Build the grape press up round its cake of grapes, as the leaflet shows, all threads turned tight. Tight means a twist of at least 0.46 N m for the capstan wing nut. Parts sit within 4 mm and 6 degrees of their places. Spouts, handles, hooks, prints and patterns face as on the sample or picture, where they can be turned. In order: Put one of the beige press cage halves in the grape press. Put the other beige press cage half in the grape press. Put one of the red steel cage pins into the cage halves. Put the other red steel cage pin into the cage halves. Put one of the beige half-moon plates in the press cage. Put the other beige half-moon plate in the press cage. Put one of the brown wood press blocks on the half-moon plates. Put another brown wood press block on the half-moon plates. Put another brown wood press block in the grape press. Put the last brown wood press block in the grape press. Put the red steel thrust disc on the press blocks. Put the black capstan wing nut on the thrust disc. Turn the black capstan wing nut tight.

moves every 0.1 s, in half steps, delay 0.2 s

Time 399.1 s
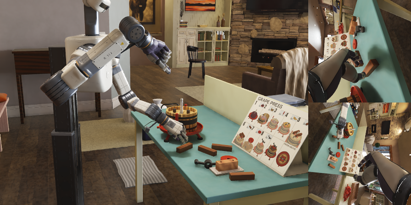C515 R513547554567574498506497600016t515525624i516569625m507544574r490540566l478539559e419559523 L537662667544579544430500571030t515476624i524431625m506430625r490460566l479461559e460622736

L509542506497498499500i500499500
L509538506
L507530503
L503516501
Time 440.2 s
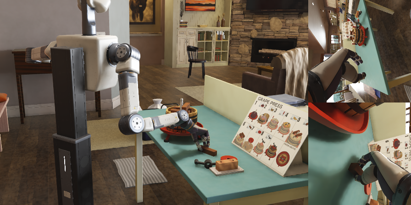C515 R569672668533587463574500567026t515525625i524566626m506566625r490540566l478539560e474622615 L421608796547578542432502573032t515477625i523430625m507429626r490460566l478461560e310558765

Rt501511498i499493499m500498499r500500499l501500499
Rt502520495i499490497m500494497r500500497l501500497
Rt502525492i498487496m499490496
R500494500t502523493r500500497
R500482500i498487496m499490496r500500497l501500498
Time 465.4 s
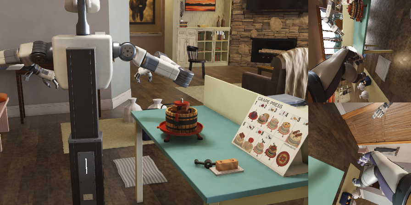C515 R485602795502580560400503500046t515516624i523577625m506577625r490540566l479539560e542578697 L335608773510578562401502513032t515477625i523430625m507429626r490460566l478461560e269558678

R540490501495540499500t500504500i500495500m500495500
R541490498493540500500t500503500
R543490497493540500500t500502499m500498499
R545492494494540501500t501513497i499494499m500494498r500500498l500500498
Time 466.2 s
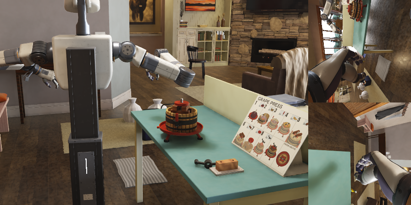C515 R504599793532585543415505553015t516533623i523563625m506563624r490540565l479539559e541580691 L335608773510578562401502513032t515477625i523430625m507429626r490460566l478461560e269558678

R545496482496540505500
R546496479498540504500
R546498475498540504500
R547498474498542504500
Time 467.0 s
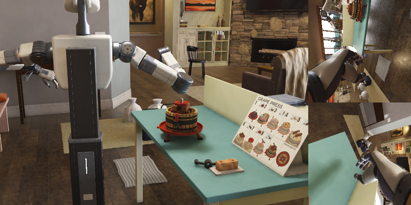C515 R523598783542589517456503590023t515528625i524566626m506566626r490540566l479539559e538587684 L335608773510578562401502513032t515477625i523430625m507429626r490460566l478461560e269558678

R545504463499540505500
R544504461499540505500
R544506461500540504500
R545508459500540504500
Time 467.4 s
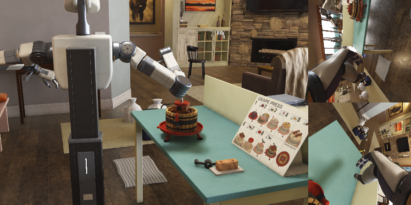C515 R532598776541591505483503599023t515528625i524566626m506566626r490540566l479539559e535591680 L335608773510578562401502513032t515477625i523430625m507429626r490460566l478461560e269558678

R544510457501540506500
R543510455501540506500
R542512454501540506500
R543512451499540505500
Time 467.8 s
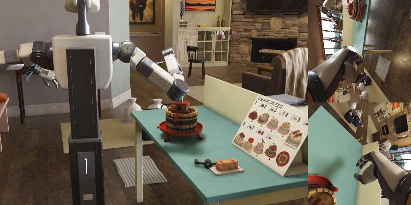C515 R540600767537593494511502599023t515528625i524566626m506566626r490540566l479539559e531596675 L335608773510578562401502513032t515477625i523430625m507429626r490460566l478461560e269558678

R542514449500540504500
R539514448500540504500
R538516447500540504500
R540516446502542503500e481512476
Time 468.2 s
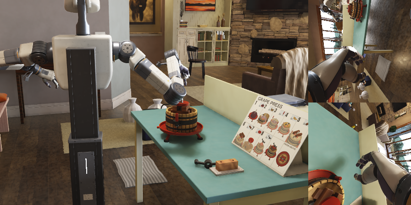C515 R549603756530594485538502592023t515528625i524566626m506566626r490540566l479539559e526599670 L335608773510578562401502513032t515477625i523430625m507429626r490460566l478461560e269558678

R539520444502542503500e480512475
R538520442502542503500
R535522442502540503500
R535522442502540503500
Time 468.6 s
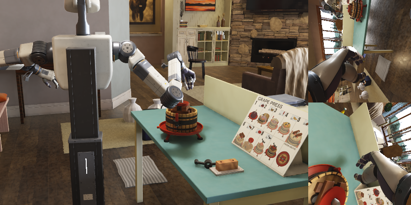C515 R556606745522595479563502578023t515528625i524566626m506566626r490540566l479539559e522602666 L335608773510578562401502513032t515477625i523430625m507429626r490460566l478461560e269558678

R530522445499536503500
R519514465498524501500
hold
R502500499
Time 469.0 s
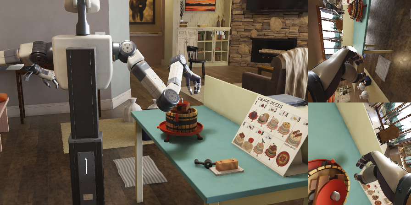C515 R562611734514596476581503559023t515528625i524566626m506566626r490540566l479539559e518605662 L335608773510578562401502513032t515477625i523430625m507429626r490460566l478461560e269558678

hold
R500500500
R507506484500510500500
R518516461503524501500
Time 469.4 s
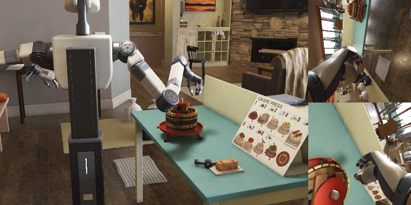C515 R563611733513596475582504557023t515528625i524566626m506566626r490540566l479539559e518605662 L335608773510578562401502513032t515477625i523430625m507429626r490460566l478461560e269558678

R528524441503536501500
R528528434501540502500
R527528432500542500500e476508480
R525530433500542500500e476506480
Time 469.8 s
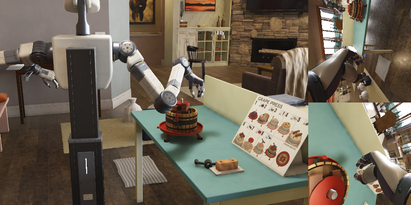C515 R566614725508596474591503542023t515528625i524566626m506566626r490540566l479539559e513608660 L335608773510578562401502513032t515477625i523430625m507429626r490460566l478461560e269558678

R525530433499540498500e478508483
R522530433499540498500e476510487
R520530432498540497500e476510487
R520532432498540497500
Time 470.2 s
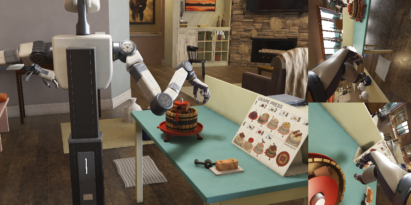C515 R571620711501596473599503514023t515528625i524566626m506566626r490540566l479539559e508609656 L335608773510578562401502513032t515477625i523430625m507429626r490460566l478461560e269558678

R517534431498540497500
R515532432497540495500
R512534432497540495500
R511534430494540494500
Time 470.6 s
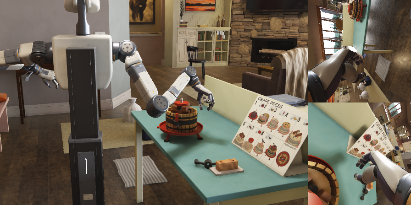C515 R575627697495596473599501486023t515528625i524566626m506566626r490540566l479539559e503611654 L335608773510578562401502513032t515477625i523430625m507429626r490460566l478461560e269558678

R510534428494542494500e483506491
R509534429493540492500
R505534431492540491500
R504534432490538492500
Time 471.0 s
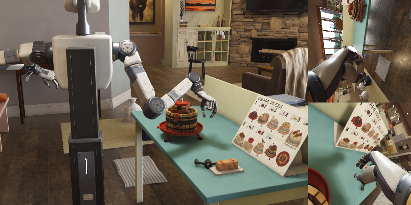C515 R577633683491596472591497459023t515528625i524566626m506566626r490540566l479539559e499613653 L335608773510578562401502513032t515477625i523430625m507429626r490460566l478461560e269558678

R502534433489538490500
R499534433489538490500
R497534437488538488500
R497532437486536488500e494502501
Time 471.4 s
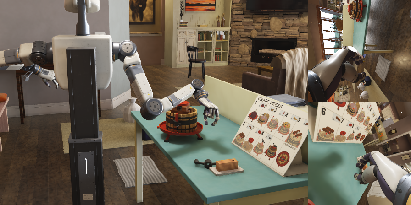C515 R577640669489594469576488436023t515528625i524566626m506566626r490540566l479539559e496615653 L335608773510578562401502513032t515477625i523430625m507429626r490460566l478461560e269558678

R495532438486536488500e496502500
R494532440483534487500
R491532442483534487500
R490530445480534486500
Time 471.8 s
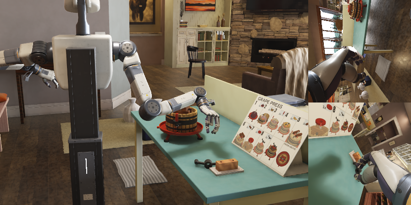C515 R576647656488592463556476421023t515528625i524566626m506566626r490540566l479539559e495616654 L335608773510578562401502513032t515477625i523430625m507429626r490460566l478461560e269558678

R488528446479532485500
R488528449476530484500
R488526453476528484500
R487526456474526483500
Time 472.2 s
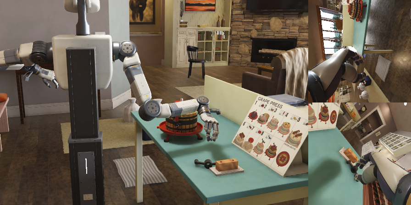C515 R574653644487588453534460415023t515528625i524566626m506566626r490540566l479539559e495617656 L335608773510578562401502513032t515477625i523430625m507429626r490460566l478461560e269558678

R488524461474524483500
R488522465471522483500e507512538
R489520470470520481500e506516552
R487522475468518482500e510510548
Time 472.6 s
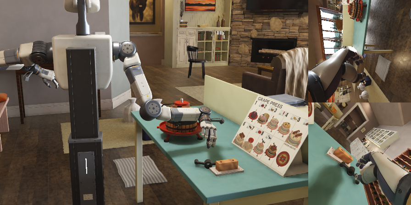C515 R572658635487579441513442420023t515528625i524566626m506566626r490540566l479539559e496618661 L335608773510578562401502513032t515477625i523430625m507429626r490460566l478461560e269558678

R487528475469514484500
R490536471472510484500
R492540467479506489500
R494538471
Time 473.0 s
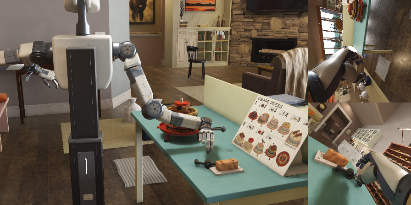C515 R569662629488566426496425434023t515528625i524566626m506566626r490540566l479539559e500619669 L335608773510578562401502513032t515477625i523430625m507429626r490460566l478461560e269558678

R496526481
R499512491
hold
hold
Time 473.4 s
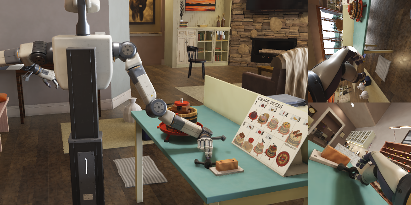C515 R568668624489562422492421439023t515528625i524566626m506566626r490540566l479539559e503617671 L335608773510578562401502513032t515477625i523430625m507429626r490460566l478461560e269558678

hold
R499500491499500498500
R498500485
R498502480
R498504480500498500500
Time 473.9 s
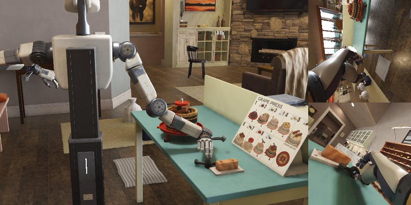C515 R568668623490561422492421439023t515528625i524566626m506566626r490540566l479539559e503617670 L335608773510578562401502513032t515477625i523430625m507429626r490460566l478461560e269558678

R498504480
R497502483
R498502489
hold
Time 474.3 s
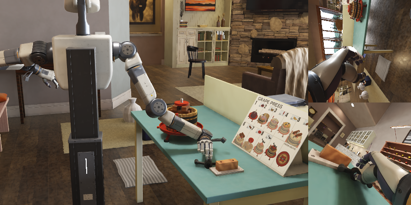C515 R568669619490561422492421439023t515528625i524566626m506566626r490540566l479539559e503617668 L335608773510578562401502513032t515477625i523430625m507429626r490460566l478461560e269558678

R500500500
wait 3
Rt500507500i500494500m500494500
hold
Rt500507500i500493500m500494500
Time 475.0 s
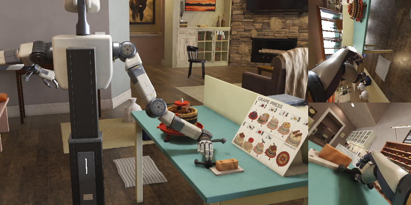C515 R568669618490561422492421439023t515528625i524566626m506566626r490540566l479539559e503617668 L335608773510578562401502513032t515477625i523430625m507429626r490460566l478461560e269558678

Rt500501499i500493499m500494499
Ri500493499m500496499
Rt501511497i499496498m500496498
Rt502521494i498495498m500495497r500500497l500500497
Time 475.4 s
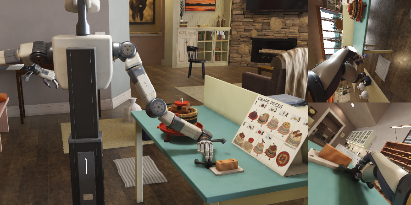C515 R568669618490561422492421439013t514531625i524559626m506559626r490540566l479539559e503617668 L335608773510578562401502513032t515477625i523430625m507429626r490460566l478461560e269558678

Rt503528491i498493497m499492496l501500497
Rt503523492i498490496m499489495r500500497
Rt502517494i498488496m499487494r500500497l501501498
R501492502i497487495l501501498
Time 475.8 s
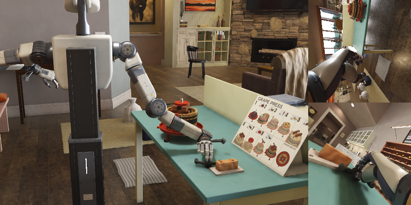C515 R568669618490561422492421439005t515539623i524559626m506560626r490540563l479539557e503617668 L335608773510578562401502513032t515477625i523430625m507429626r490460566l478461560e269558678

R500482500r500500497l500500498
R500464500i497489496r500500497l500500498
R498448501
R498442501i498489496r500501497l500501498
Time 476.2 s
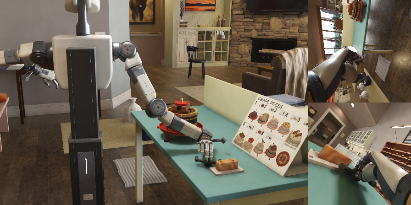C515 R568667618490561422492421439005t515538624i524558625m506559626r490540560l479540555e501618666 L335608773510578562401502513032t515477625i523430625m507429626r490460566l478461560e269558678

R500452500
R500470500
Rt501517494r499501499l500501499
hold
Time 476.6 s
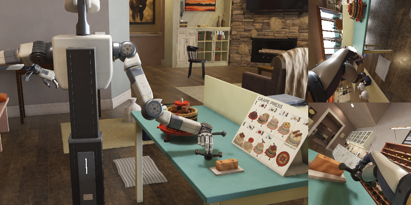C515 R568658618491562422492421439005t515538624i523558625m506559626r490541557l479541552e497618661 L335608773510578562401502513032t515477625i523430625m507429626r490460566l478461560e269558678

hold
Rr500502499l500500499
hold
hold
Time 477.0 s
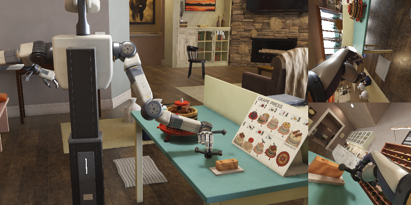C515 R568657618490561422492421439005t515538624i523558625m506559626r490541557l478542552e497618661 L335608773510578562401502513032t515477625i523430625m507429626r490460566l478461560e269558678

R507488515504496500500
R516476530506492499500
R526462554512484497500e479514520
R530452573517478497500e470524539
